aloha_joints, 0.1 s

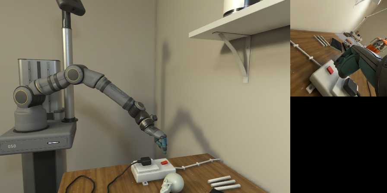R joints -66 59 4 68 -76 34 115, 375 560 87, 15 26 -96, 95 24 21, 0, tips 18 37 67, 14 41 105, 5 37 62. Torso joints 524. Camera 1027 275 390, -95 29 -11, 29 96 1
[-1.144, 1.032, 0.071, 1.181, -1.327, 0.594, 2.009, 0.00, 0.018, 0.037, 0.067, 0.014, 0.041, 0.105, 0.005, 0.037, 0.062, 0.524]

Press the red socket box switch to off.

[-1.156, 1.099, 0.048, 1.134, -1.354, 0.575, 2.054, 0.00, 0.018, 0.037, 0.068, 0.014, 0.040, 0.105, 0.005, 0.037, 0.062, 0.524]
